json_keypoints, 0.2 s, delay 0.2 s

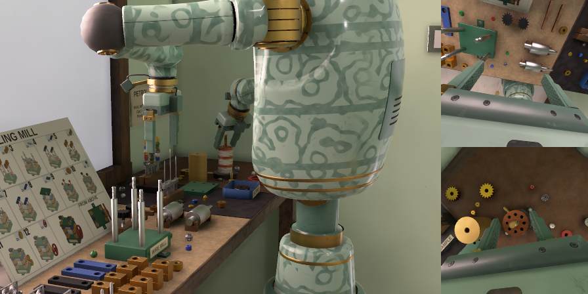R 422 -480 112, 42 -27 -87, -53 -85 1, 56. L 346 118 220, 1 1 -100, 2 -100 -1, 110. Base. Camera -320 1424 491, 36 -91 -19, -93 -37 1
{"right": {"points": [371.5, -447.7, 216.7, 441.8, -447.2, 112.2, 401.3, -512.0, 112.6]}, "left": {"points": [345.0, 116.8, 340.4, 346.9, 52.8, 219.9, 344.7, 182.7, 220.9]}, "base": [0.0, 0.0, 0.000]}

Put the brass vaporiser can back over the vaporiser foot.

{"right": {"points": [371.2, -447.1, 219.6, 444.8, -441.7, 115.2, 397.9, -516.4, 115.5]}, "left": {"points": [344.9, 116.9, 340.4, 346.8, 52.9, 219.9, 344.6, 182.8, 220.9]}, "base": [0.0, 0.1, 0.000]}
